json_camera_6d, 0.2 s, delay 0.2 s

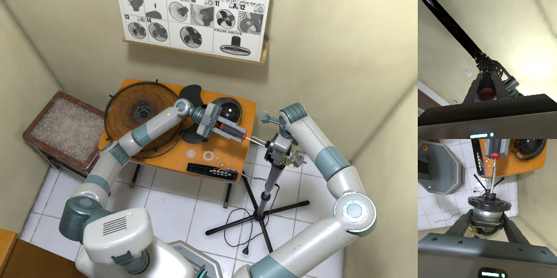R 268 47 1386, 5 44 89, 51 -78 36, 81. L 124 -14 1455, 87 42 -26, 39 -91 -17, 30. Base. Camera 2259, -3 -44 -90
{"right": {"position": [0.268, 0.047, 1.386], "rotation": [-0.856, -0.444, 0.264, 0.515, -0.778, 0.361], "gripper": 0.081}, "left": {"position": [0.124, -0.014, 1.455], "rotation": [0.308, -0.048, 0.950, 0.387, -0.906, -0.171], "gripper": 0.030}, "base": [0.000, 0.000, 0.000]}

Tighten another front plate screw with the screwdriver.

{"right": {"position": [0.268, 0.047, 1.386], "rotation": [-0.856, -0.444, 0.263, 0.514, -0.779, 0.359], "gripper": 0.071}, "left": {"position": [0.123, -0.014, 1.455], "rotation": [-0.150, 0.728, 0.669, 0.471, -0.542, 0.696], "gripper": 0.020}, "base": [0.000, 0.000, 0.000]}
